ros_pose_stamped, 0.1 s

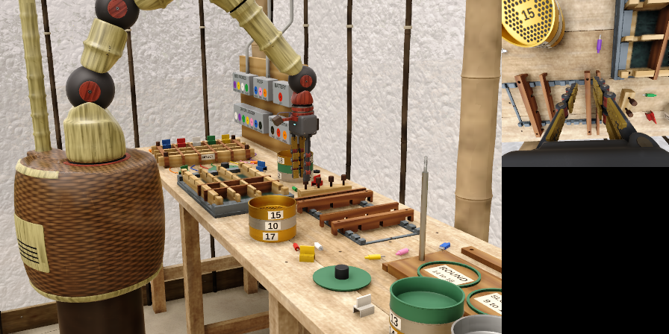R 534 -317 133, 0 1 -100, 39 92 1, 34. Base. Camera -814 -1468 605, 68 69 -25, 71 -71 -3
pose: {position: {x: 0.5337, y: -0.3170, z: 0.1331}, orientation: {x: 0.197, y: 0.980, z: 0.005, w: 0.001}}
gripper: {position: 0.0340}
base: {forward: 0.0000, left: 0.0000, turn_left: 0.000}

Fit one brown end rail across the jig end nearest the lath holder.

pose: {position: {x: 0.5382, y: -0.3864, z: 0.1328}, orientation: {x: 0.197, y: 0.980, z: -0.001, w: 0.002}}
base: {forward: -0.0001, left: 0.0000, turn_left: 0.000}
